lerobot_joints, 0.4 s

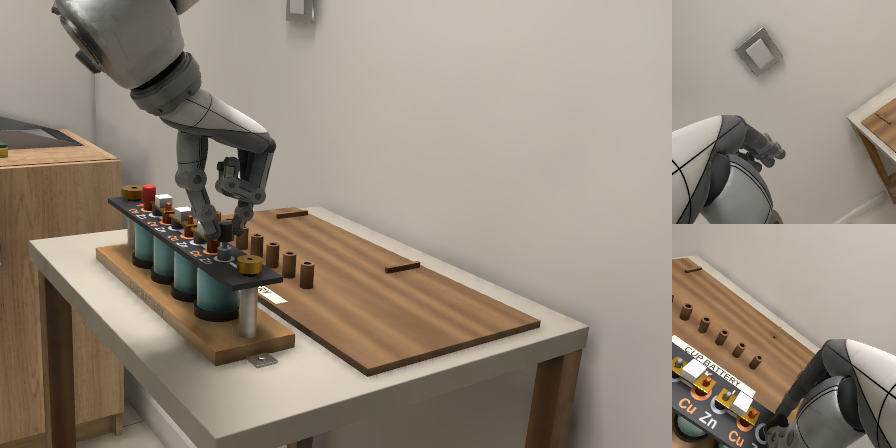R joints 117 82 -101 136 -107 67 -96, 467 -210 118, 3 0 -100, 100 -1 3, 2, tips 17 39 134, 17 65 135, 7 49 68, -11 46 60. L joints 78 90 -36 125 91 -92 57, 539 342 305, 0 0 -100, -100 0 0, 104, tips 9 10 133, 25 -112 135, 6 -113 135, -11 -113 131. Torso joints 587. Base. Camera 111 -868 343, 58 76 -28, 81 -59 7
{"right_j1.pos": 117.4, "right_j2.pos": 82.1, "right_j3.pos": -101.0, "right_j4.pos": 136.4, "right_j5.pos": -106.7, "right_j6.pos": 66.5, "right_j7.pos": -95.6, "right_grip.pos": 2, "right_thumb_x.pos": 16.6, "right_thumb_y.pos": 38.6, "right_thumb_z.pos": 134.0, "right_index_x.pos": 17.0, "right_index_y.pos": 64.8, "right_index_z.pos": 134.8, "right_middle_x.pos": 6.7, "right_middle_y.pos": 48.5, "right_middle_z.pos": 67.9, "right_ring_x.pos": -10.9, "right_ring_y.pos": 46.2, "right_ring_z.pos": 60.1, "left_j1.pos": 77.5, "left_j2.pos": 90.0, "left_j3.pos": -35.7, "left_j4.pos": 125.2, "left_j5.pos": 91.4, "left_j6.pos": -91.7, "left_j7.pos": 56.6, "left_grip.pos": 100, "left_thumb_x.pos": 8.8, "left_thumb_y.pos": 10.0, "left_thumb_z.pos": 133.1, "left_index_x.pos": 24.9, "left_index_y.pos": -112.4, "left_index_z.pos": 134.9, "left_middle_x.pos": 6.5, "left_middle_y.pos": -112.6, "left_middle_z.pos": 135.3, "left_ring_x.pos": -11.3, "left_ring_y.pos": -113.2, "left_ring_z.pos": 131.3, "t1.pos": 586.6, "forward.pos": 0.0, "left.pos": 0.0, "turn_left.pos": 0.0}

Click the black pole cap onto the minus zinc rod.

{"right_j1.pos": 116.6, "right_j2.pos": 81.7, "right_j3.pos": -101.1, "right_j4.pos": 136.8, "right_j5.pos": -108.0, "right_j6.pos": 66.4, "right_j7.pos": -94.6, "right_grip.pos": 1, "right_thumb_x.pos": 16.6, "right_thumb_y.pos": 41.7, "right_thumb_z.pos": 133.2, "right_index_x.pos": 17.5, "right_index_y.pos": 61.3, "right_index_z.pos": 133.8, "right_middle_x.pos": 6.6, "right_middle_y.pos": 48.5, "right_middle_z.pos": 67.8, "right_ring_x.pos": -10.9, "right_ring_y.pos": 46.3, "right_ring_z.pos": 60.0, "left_j1.pos": 77.5, "left_j2.pos": 90.0, "left_j3.pos": -35.7, "left_j4.pos": 125.2, "left_j5.pos": 91.4, "left_j6.pos": -91.7, "left_j7.pos": 56.6, "left_grip.pos": 100, "left_thumb_x.pos": 8.8, "left_thumb_y.pos": 10.0, "left_thumb_z.pos": 133.1, "left_index_x.pos": 24.9, "left_index_y.pos": -112.4, "left_index_z.pos": 134.9, "left_middle_x.pos": 6.5, "left_middle_y.pos": -112.6, "left_middle_z.pos": 135.3, "left_ring_x.pos": -11.3, "left_ring_y.pos": -113.2, "left_ring_z.pos": 131.3, "t1.pos": 586.6, "forward.pos": 0.0, "left.pos": 0.0, "turn_left.pos": 0.0}
